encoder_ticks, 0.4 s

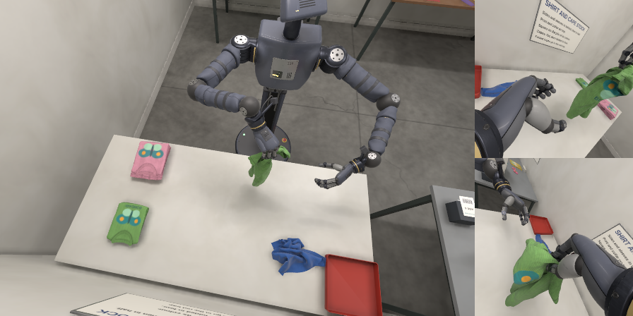R joints 90 29 -66 92 79 -71 16, 591 -22 499, 7 11 -99, 69 72 13, 2, tips 16 37 126, 21 54 127, 4 54 127, -13 47 122, -28 49 109. L joints 64 62 -71 83 145 -43 -5, 591 224 365, -17 -87 -45, -98 21 -3, 66, tips 15 -6 124, 21 -87 125, 4 -87 125, -13 -88 122, -27 -89 109. Torso joints 825. Base. Camera 1002 -98 1298, -41 -6 -91, -16 99 1
3069,2381,1298,3091,2952,1242,2231,2,16,37,126,21,54,127,4,54,127,-13,47,122,-28,49,109,2774,2751,1236,2988,3702,1559,1989,66,15,-6,124,21,-87,125,4,-87,125,-13,-88,122,-27,-89,109,825,0,0,2048

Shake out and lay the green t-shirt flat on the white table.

3042,2357,1330,3033,3048,1250,2037,0,16,57,119,21,43,122,4,46,124,-13,48,122,-28,49,109,2776,2750,1236,2994,3704,1561,2003,65,15,-6,124,21,-87,125,4,-88,125,-13,-87,122,-28,-90,109,825,0,0,2048
